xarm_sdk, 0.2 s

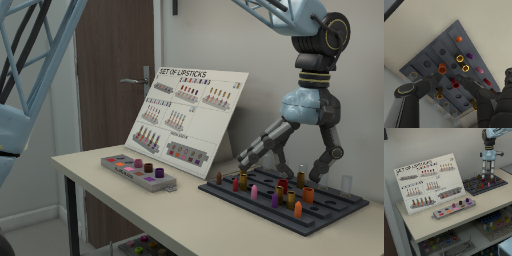R 671 -133 77, -5 5 -100, -70 71 7, 30, tips 0 -28 176, 30 124 157, 0 25 178, -30 123 159. Camera -8 -517 327, 67 71 -21, 73 -69 0
arm.set_servo_cartesian([670.7, -132.9, 77.2, 176.3, 0.0, -135.7])
arm.set_gripper_position(169)
arm.move_thumb(0.0, -28.2, 176.0)
arm.move_index(30.3, 124.5, 156.8)
arm.move_middle(0.0, 25.5, 177.8)
arm.move_ring(-30.3, 122.8, 158.7)

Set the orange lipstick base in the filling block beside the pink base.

arm.set_servo_cartesian([674.8, -147.7, 72.0, 176.7, -0.1, -135.7])
arm.set_gripper_position(171)
arm.move_thumb(0.0, -28.3, 175.2)
arm.move_index(30.3, 124.6, 156.7)
arm.move_middle(0.0, 25.7, 178.1)
arm.move_ring(-30.3, 124.8, 156.9)
